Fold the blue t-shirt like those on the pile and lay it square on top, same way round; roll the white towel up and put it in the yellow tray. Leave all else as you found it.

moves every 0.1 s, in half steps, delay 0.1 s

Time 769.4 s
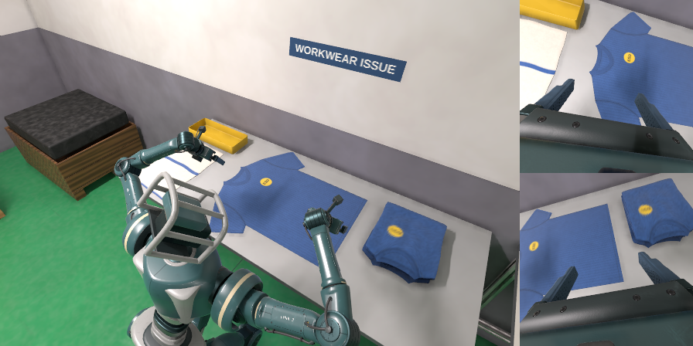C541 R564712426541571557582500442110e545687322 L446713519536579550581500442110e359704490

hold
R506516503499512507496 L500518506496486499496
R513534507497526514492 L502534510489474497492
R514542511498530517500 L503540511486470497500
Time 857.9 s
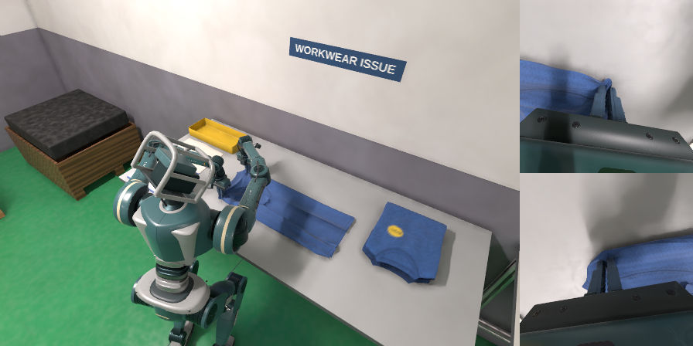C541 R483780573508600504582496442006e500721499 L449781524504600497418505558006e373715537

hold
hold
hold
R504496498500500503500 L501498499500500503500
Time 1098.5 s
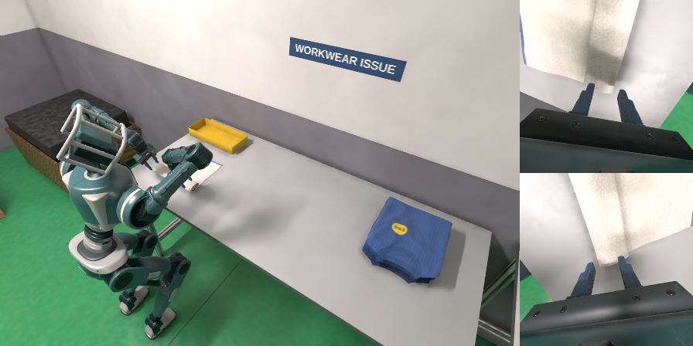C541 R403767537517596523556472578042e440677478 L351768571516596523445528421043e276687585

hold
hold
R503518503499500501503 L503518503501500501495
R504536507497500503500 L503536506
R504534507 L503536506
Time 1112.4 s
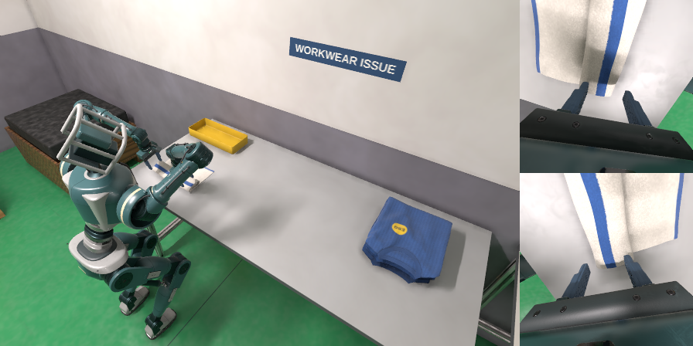C541 R403767542509599512557486581066e440680482 L353768574509599512443515419066e280689586

R508508521487500510500 L515508517487500510500
R507514515487500510506 L510514513486500509507
R510516513486500509500 L507516513486500509500
R510514513489500509500 L509514514489500509500
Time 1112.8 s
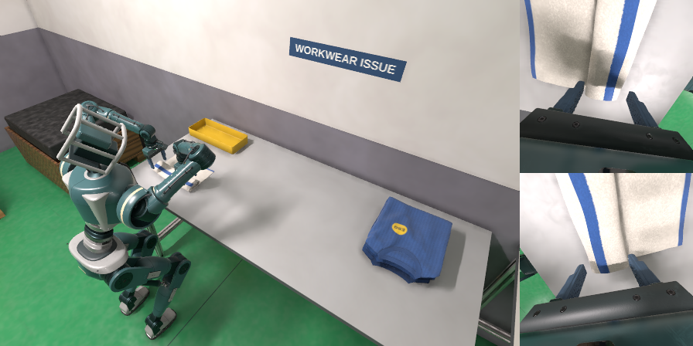C541 R404768546502600503558497581078e441685486 L356769577502600503442503418080e284691588

R504508507493500504500
L501504501499500501500
R500500500
L500500500
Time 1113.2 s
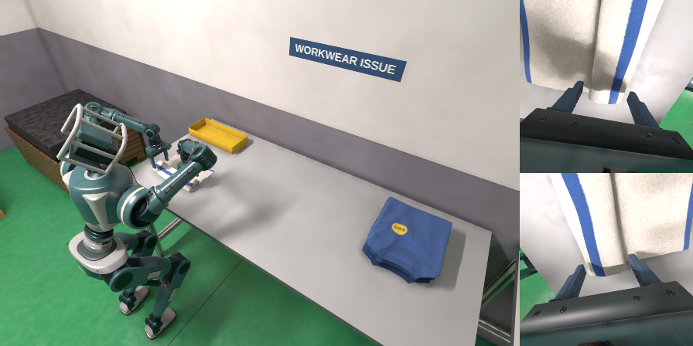C541 R405770547498600497558504581078e442688488 L357771579498600497442497418079e287693589

hold
hold
R500512500 L500512500e504498498
R500524500 L500524500
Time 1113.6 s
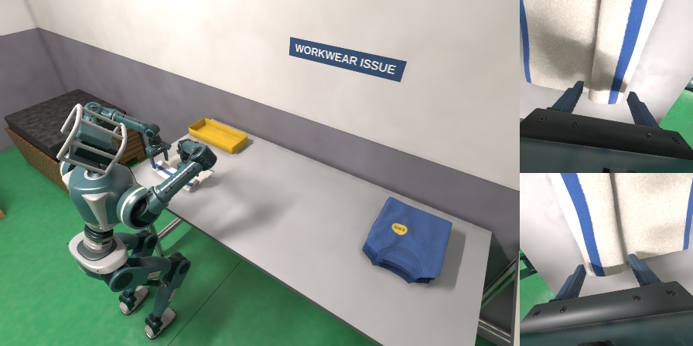C541 R406771548498600497558503581078e442688488 L357772579498600498442497418079e287693589

R500528500 L500526500
R501526501e499504507 L500526500
R501524501 L500524500
R500518500 L500520500
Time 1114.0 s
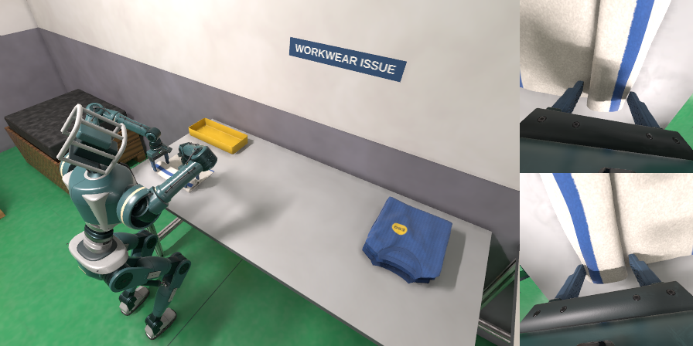C541 R406777548498600497558503581078e442690490 L357777579498600497442497418079e288695589

R500512500 L500512500
R500504500500500500497 L500504500500500500488
R499500499 L497500497
R496498496500500500497 L496500496500500500476
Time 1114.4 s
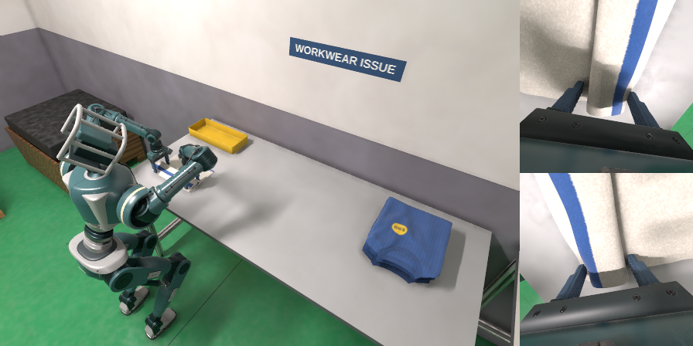C541 R406779548498600497558503581075e442691491 L357779579498600497442497418075e289696590

R494498494 L496498496
R497498494500500500497 L497498494500500500490
R497496494 L497496494500500500490
R497494494500500500497 L497494494500500500490
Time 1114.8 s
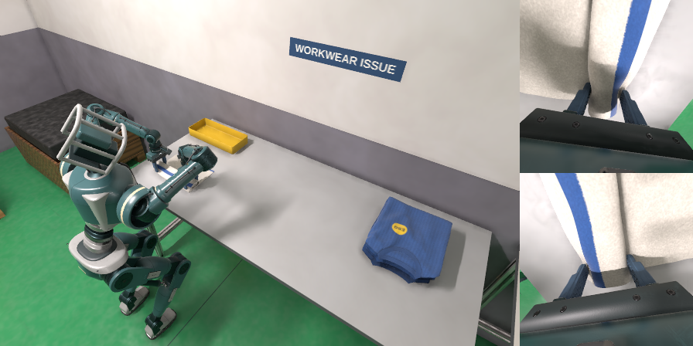C541 R405778546498600497558503582069e442691490 L356779578498600498442497418047e288696590

R497494494 L494494494500500500490
R496494496500500500497 L496494496500500500490
R496494496 L497494497500500500490
R498494496500500500497 L498494496500500500490
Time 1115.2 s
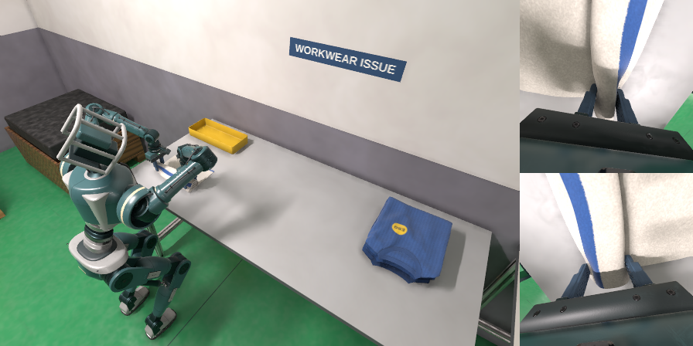C541 R404777545498600497558503582063e442690490 L355778577498600498442497418028e287695589

R498494496 L498494496500500500490
R497496497500500500497 L498496496500500500490
R497498497
R499500499500500500497 L499500499
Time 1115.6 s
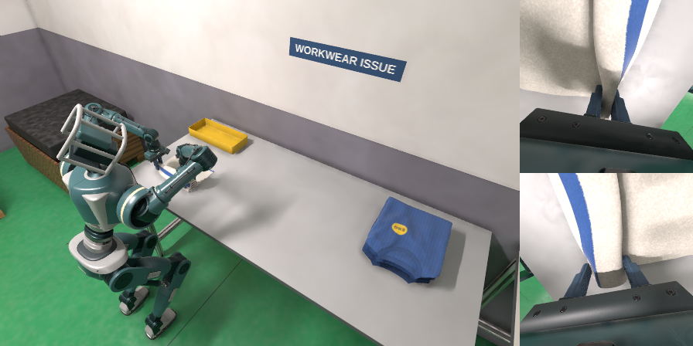C541 R404776545498600497558503582057e442689489 L355777576498600498442497418016e286695589

hold
R500500500500500500497 L500500500500500500492
hold
R500498500500500500497
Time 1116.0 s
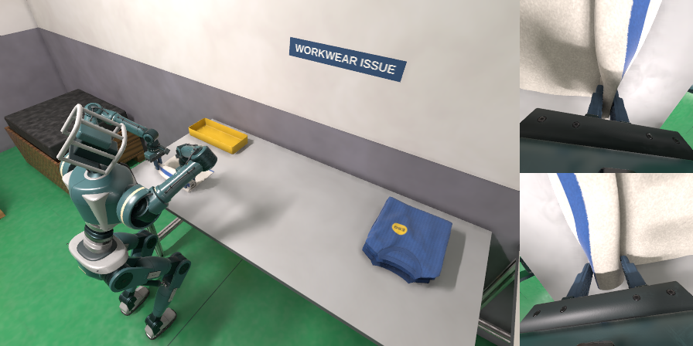C541 R403776544498600497558503582051e442689489 L355776576498600498442497418013e286695589

L500500500
R500500500500500500497 L500500500499500501494
hold
R500500500500500500497
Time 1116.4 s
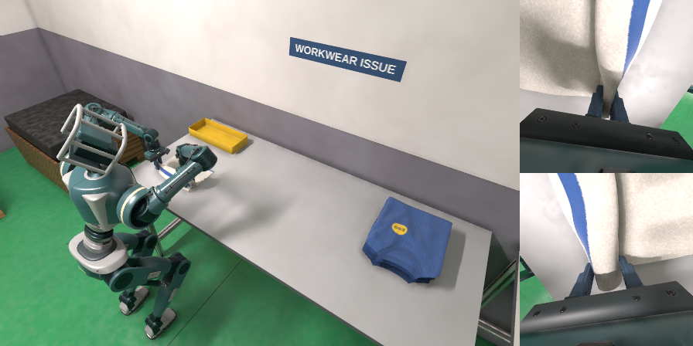C541 R403776544498600497558503582045e442689489 L355776576498600497442496418013e286695589

hold
R500500500500500500497
hold
R500500500500500500497
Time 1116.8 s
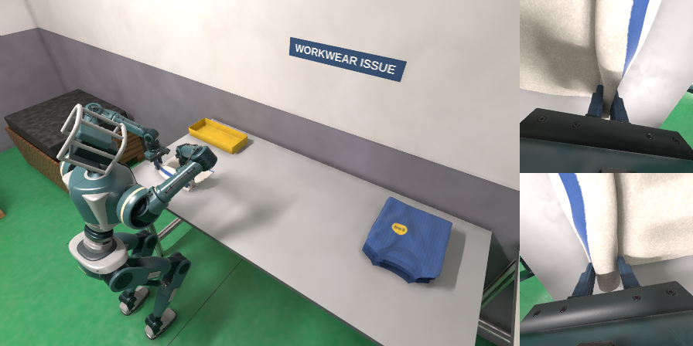C541 R403776545498600497558503582039e442689489 L355776576498600497442496418013e286695589

hold
R500500500500500500497
hold
R500500500500500500497
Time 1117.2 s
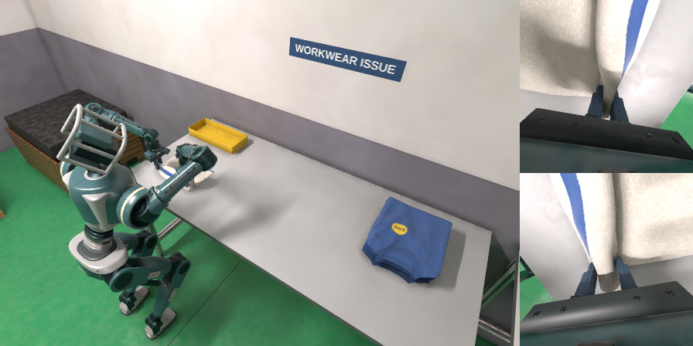C541 R403776545498600497558503582034e442689489 L355776576498600497442496418013e286695589

hold
R500502500499500501497
hold
R500500500500500500497
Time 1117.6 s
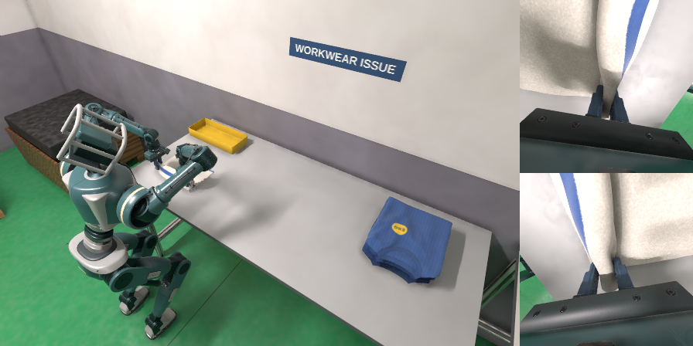C541 R403776545498600497558504582028e442689489 L355776576498600497442496418013e286695589

R500500500
R500502500500500500497
hold
R500502500500500500497
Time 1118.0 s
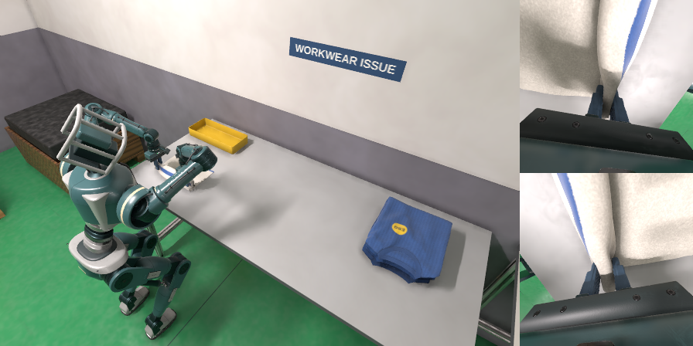C541 R403776545498600497558504582022e442689489 L355776576498600497442496418013e286695589

hold
R500500500500500500497
hold
R501500501500500500497
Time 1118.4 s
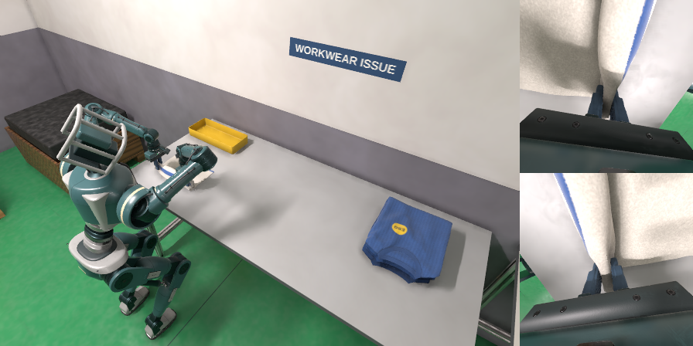C541 R403776545498600497558504582018e442689489 L355776576498600497442496418013e286695589

hold
R501502499500500500497
hold
hold
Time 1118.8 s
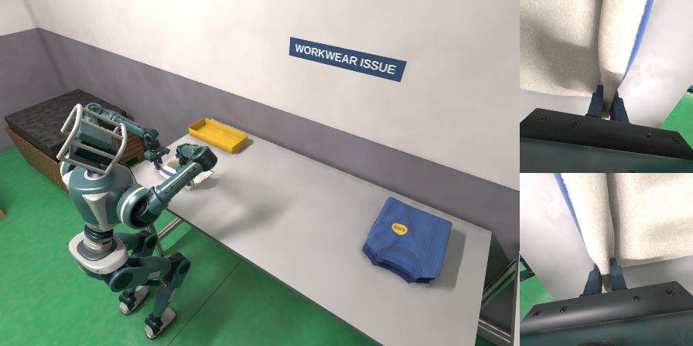C541 R403776544498600497558504582015e442689489 L355776576498600497442496418013e286695589

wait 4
R499492499497500503500 L499492499496500502500
R496484499493500504500 L497484497494500503500
R496480499493500504500 L497480497493500504500
R496480496492500506500 L496480499492500506500
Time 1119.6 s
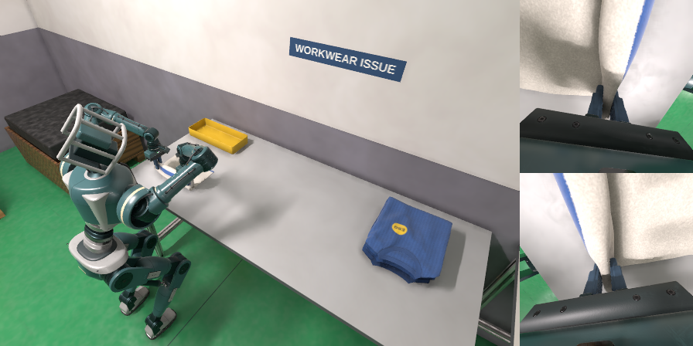C541 R403774544496600495558506581015e442689488 L355775575497600495442494418013e286695589

R496482493490500507500 L494482497490500507500e506492497
R491486492489500509500 L493486493489500509500
R491488492486500509500 L493488490487500510500
R491488489486500509497e497502506 L491488489485500510500
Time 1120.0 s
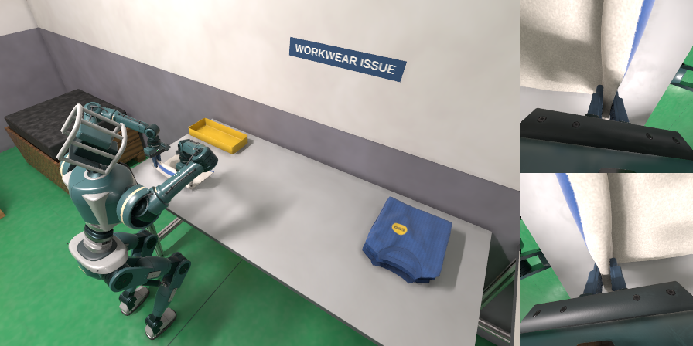C541 R402770543491599488557515581015e443690488 L353771575492599488443485419013e286693589

R490492487485500510500e499506507 L490492487483500512500
R488498486482500513500e502514510 L487500485482500513500
R487502485481500515500e502520513 L488504483482502513500
R487502485482500513500e502518510 L488502486482500513500
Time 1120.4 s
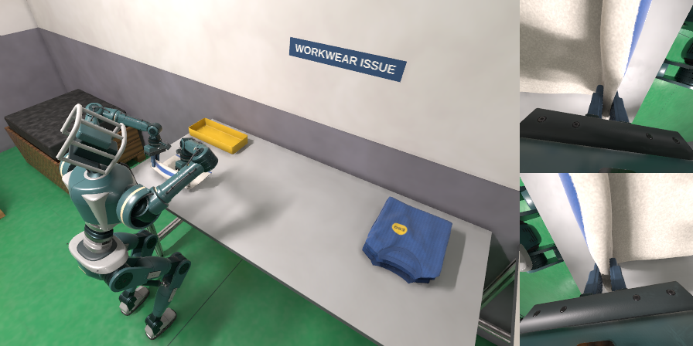C541 R399769540482595474555531577014e443693491 L351769571482595474445469422013e289696590

R493500490489500509500 L493500490489500509500
hold
hold
hold
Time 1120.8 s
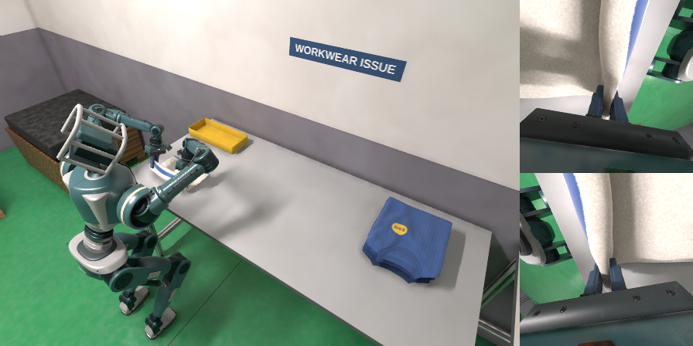C541 R398769538477592468553539575014e443694492 L350770570477592468447461425012e290697590

R496508499492500506500 L496510499492500506500
R494516497485500510500 L494516497485500510500
R494518497482500513500 L494520497480500512500
R496516499481500515500 L493518499482500513494
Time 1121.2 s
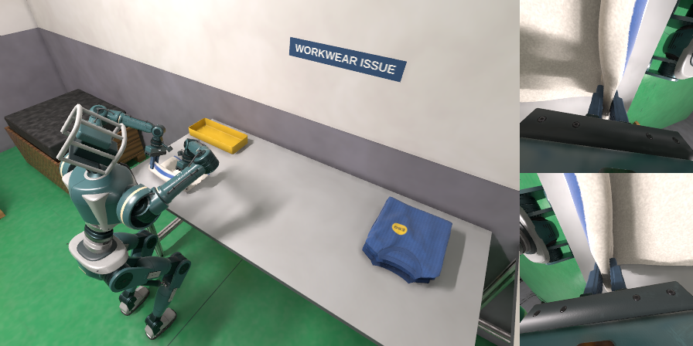C541 R397771538473588462551547572014e443699495 L349772569473588462449453428011e292700591

R496512502481500515500 L496514502481500515495
R500508506481500515500e499548521 L500508506479500516495
R502506507481498515500 L500506506479500516500
R503506506481500515500 L502506504479500513500e533518501
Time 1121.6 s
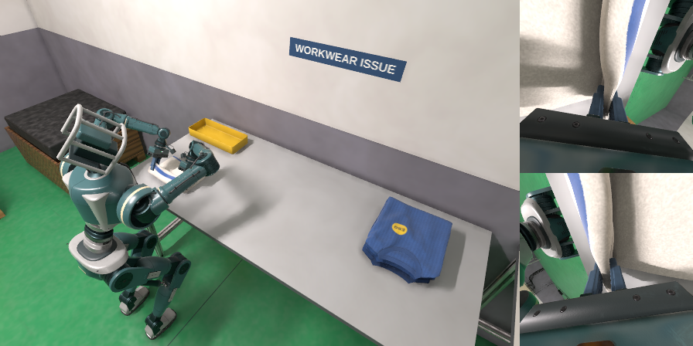C541 R397773538465580451546561565014e442706498 L348774570465580451454439435010e297705592

R503504506481500515500 L503504506479500513500
R504502507482500513500 L504502507482500513500
R506502508483500512500 L504504507482500513500
R504502507485500510510 L504502507483500512514
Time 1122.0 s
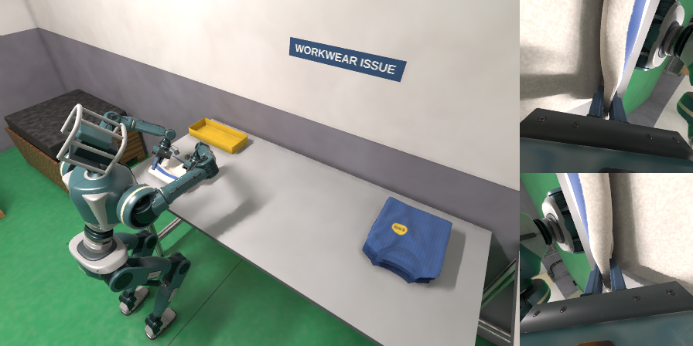C541 R398774540456566439538575554014e439715504 L349775571457566439462425446010e305711592

R501498501490500507500 L501498501490500507512
R499492499497500503516 L497492497497500503513
R501490501500500500500 L501488501
R507490510501500499503 L507488510500500500509
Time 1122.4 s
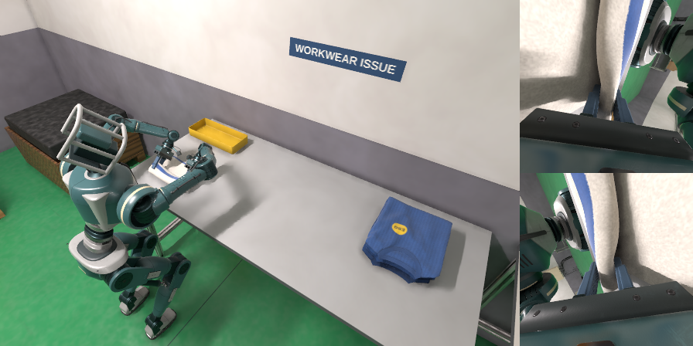C541 R398774540453560435535580549033e438717506 L349774572454560435465420451030e307712592

R510492515503500497500 L510492515504500498500
R510494515504500496500 L510496515507500496500
R510496515507500496500 L512496517507500496500
R512498517508500494500 L513498518508500494500
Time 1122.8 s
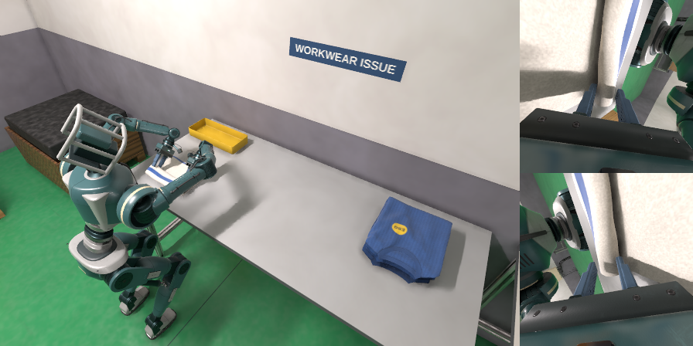C541 R400772543455562436536578551036e437717507 L351773574455563436464422449035e307712592

R515496519511500491500 L513496518511500491500
R515494519515500490505e498474496 L515492519515500490505
R515492519518500487500 L515492522517500488500
R515494522518500487500 L516492524518500487497e494478497
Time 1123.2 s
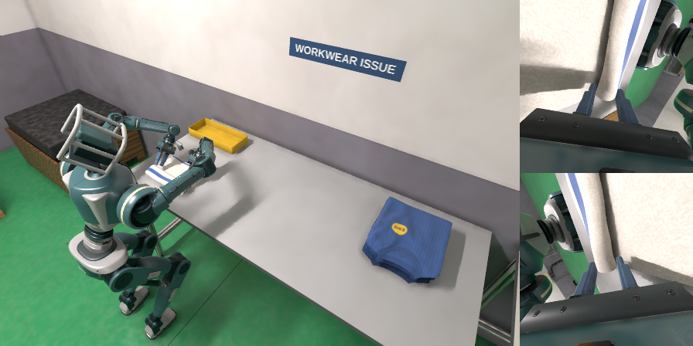C541 R403771547458570442541571557036e437713507 L354772578459570442460429442039e308710591

R518496528519500485497 L518494528519500485500e496474496
R523500531521500484500 L522498532524500484500
R526500533524500484500 L525500538524500484500
R525500535525500482500 L525500538524500484500
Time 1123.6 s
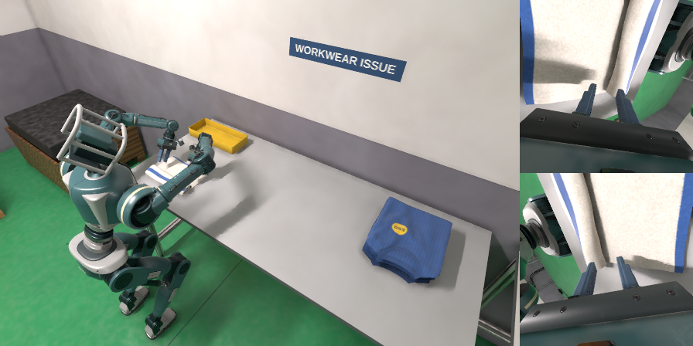C541 R407770553467582453548557567038e436708506 L358771584467582454453443433036e306705591

R525500535525500482500 L525498538525500482500
R525500535525500482500 L525498538525500482500
R526500536524500484500e497476494 L525498538524500484500e493482496
R526498536522500483503 L523498539522500483500e493480496
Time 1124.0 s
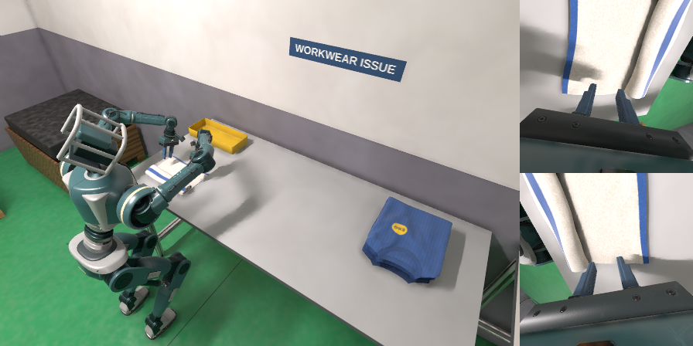C541 R413770562480594472554535577038e437703504 L365771594480594472446465423036e305701590

R525498535524500481500 L523496539524500481500
R523500533524500484497 L523496536524500484500
R516500521514500491500 L515498522514500491500
hold
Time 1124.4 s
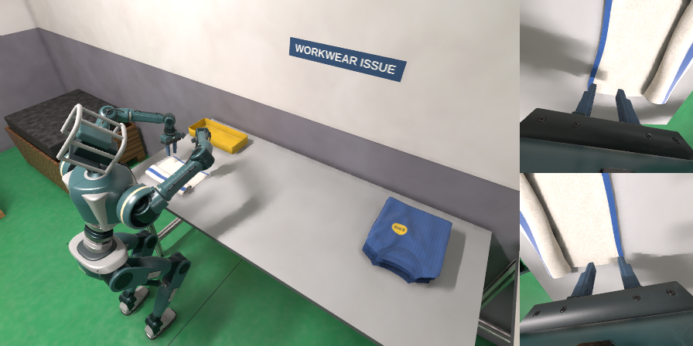C541 R418769568491599487557516581037e437700503 L369770601491599487443484419036e303699590

L500500500501500499500
L500500500
hold
hold
